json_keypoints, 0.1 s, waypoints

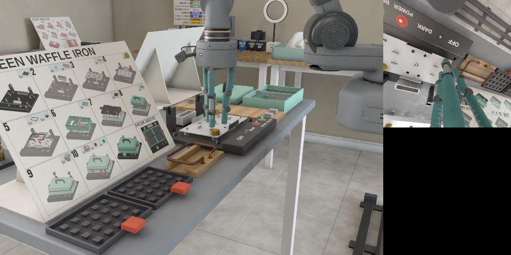R 448 154 73, 0 0 -100, -92 38 0, 33. Base. Camera 43 1014 355, 46 -83 -31, -88 -48 0
{"arm": {"points": [448.4, 153.5, 192.7, 472.8, 143.7, 72.7, 423.7, 164.2, 72.8]}, "base": [0.0, 0.0, 0.000]}

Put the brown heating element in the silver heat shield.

{"arm": {"points": [443.0, 184.8, 212.7, 485.5, 172.4, 92.5, 399.4, 197.6, 93.0]}, "base": [0.0, -0.3, 0.000]}
